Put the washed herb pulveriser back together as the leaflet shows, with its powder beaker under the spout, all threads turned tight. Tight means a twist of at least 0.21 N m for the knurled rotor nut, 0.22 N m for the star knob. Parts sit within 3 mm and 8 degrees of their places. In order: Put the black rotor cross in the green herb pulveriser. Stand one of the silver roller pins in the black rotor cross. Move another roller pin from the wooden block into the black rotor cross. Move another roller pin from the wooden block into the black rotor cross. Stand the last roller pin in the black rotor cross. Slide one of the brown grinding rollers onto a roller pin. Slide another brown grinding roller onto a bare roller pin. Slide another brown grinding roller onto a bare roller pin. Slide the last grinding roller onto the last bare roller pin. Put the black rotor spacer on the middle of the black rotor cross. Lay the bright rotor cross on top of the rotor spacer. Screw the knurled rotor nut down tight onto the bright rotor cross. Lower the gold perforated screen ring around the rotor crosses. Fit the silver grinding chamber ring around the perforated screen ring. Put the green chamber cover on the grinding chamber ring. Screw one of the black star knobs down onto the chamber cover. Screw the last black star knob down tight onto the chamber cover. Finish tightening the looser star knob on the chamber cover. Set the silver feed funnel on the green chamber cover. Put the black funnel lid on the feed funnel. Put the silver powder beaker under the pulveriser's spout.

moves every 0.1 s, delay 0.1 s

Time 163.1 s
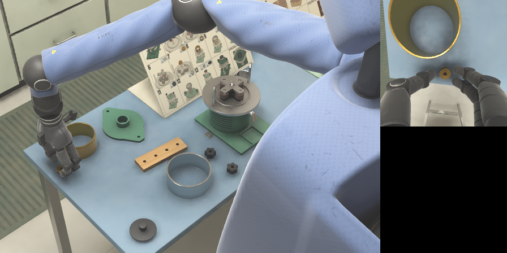C545 R411831539500600500573500432038t500470676i515531677m485531677e509696538

R501503499t500499500i500500501m500500501
R501504499t500496502i500501501
Rt500494502i500503501m500503501
R500500498
hold
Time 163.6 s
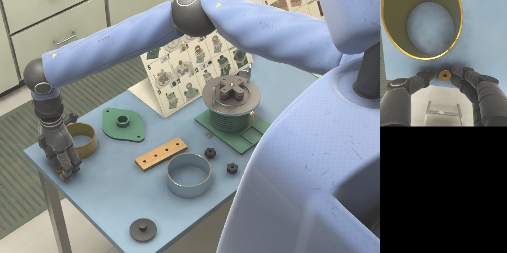C545 R411834539500600500574500432037t500469676i515529678m485529678e509698538

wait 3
Rt500505500i500495500m500495500
hold
Rt500505500m500495500
Rt500505500i500495500m500495500
Rt500505500i500495500m500495500
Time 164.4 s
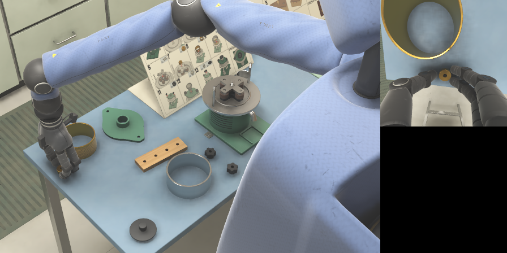C545 R411834538500600500574500432028t500474676i515525678m485525678e509698538

Rt500505500m500495500
Rt500499500i500495500m500499500
Rt500501499i500499499m500498499
Rt500505498i500497499m500495498
Rt500510497i500496498m500493498
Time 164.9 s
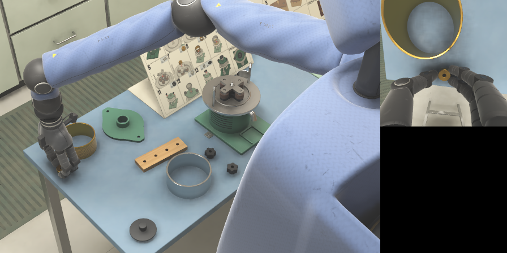C545 R411834538500600500574500432022t500476677i515521678m485522678e509698538

Rt500508498m500495499
hold
R501497499m500495498
R501494499
R503487500e499491502
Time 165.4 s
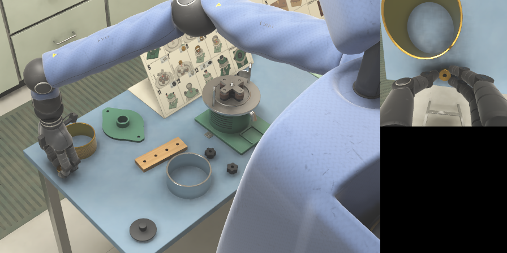C545 R411833539500600500574500432020t500478676i515520678m485521678e509698538

R507479502500498500500
R516471506500493500500
R525466510500487500500t500508497i500495498m500494498
R533462513500482499500t500509497i500494498m500493498
R539459515499478499500
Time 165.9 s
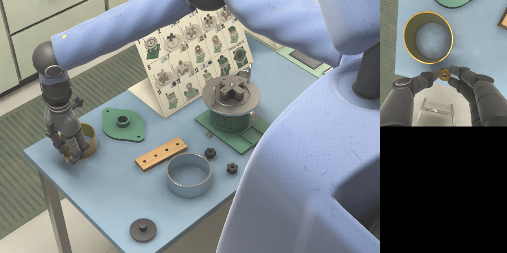C545 R419820542499600501582501443020t500478676i515520677m485521678e516686547

R542458516499477499500
R543458517500477499500
R542458517500476499500
R542457517499476499500e535457518
R542459516499477499500e536457515
